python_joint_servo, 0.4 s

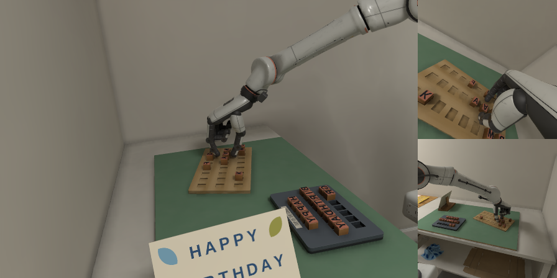R joints 44 21 96 16 31 -43, 594 -425 50, 3 -2 -100, 89 -45 4, 17, tips 21 40 176, 22 94 178, 9 61 105, -14 57 94, -30 55 85. Torso joints 410. Base. Camera 890 456 431, -25 -91 -34, -95 30 -9
arm.servo_j([0.762, 0.366, 1.673, 0.272, 0.547, -0.749])
arm.gripper.move(0.017)
arm.move_thumb(0.021, 0.040, 0.176)
arm.move_index(0.022, 0.094, 0.178)
arm.move_middle(0.009, 0.061, 0.105)
arm.move_ring(-0.014, 0.057, 0.094)
arm.move_little(-0.030, 0.055, 0.085)
torso.move(0.410)
base.move(0.000, 0.000, 0.000)

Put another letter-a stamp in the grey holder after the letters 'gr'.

arm.servo_j([0.764, 0.368, 1.681, 0.298, 0.536, -0.767])
arm.gripper.move(0.010)
arm.move_thumb(0.021, 0.045, 0.176)
arm.move_index(0.022, 0.088, 0.178)
arm.move_middle(0.009, 0.062, 0.105)
arm.move_ring(-0.014, 0.057, 0.093)
arm.move_little(-0.030, 0.056, 0.084)
